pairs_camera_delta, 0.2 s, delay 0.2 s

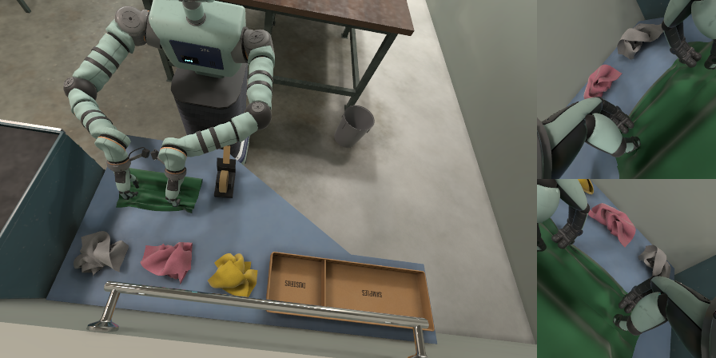R -474 37 863, -5 30 95, -13 94 -30, 11, tips 13 29 104, 17 52 105, 4 54 105. L -329 59 870, -10 29 95, 13 -94 30, 15, tips 13 -27 104, 18 -54 105, 4 -55 105. Base. Camera 875, 11 -43 -90

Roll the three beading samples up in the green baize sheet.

R: position x=-2 y=+14 z=-8 rotation rx=-2.1 ry=-0.4 rz=-0.1 grip=-3 thumb thumb_x=+0 thumb_y=+0 thumb_z=+0 index index_x=+0 index_y=-2 index_z=+0 middle middle_x=+0 middle_y=-1 middle_z=+0 | L: position x=-2 y=+14 z=-8 rotation rx=-2.1 ry=-0.3 rz=-0.1 grip=-3 thumb thumb_x=+0 thumb_y=-2 thumb_z=+0 index index_x=+0 index_y=+3 index_z=-1 middle middle_x=+0 middle_y=+2 middle_z=+0 | base forward=+0 left=+0 turn_left=+0.0
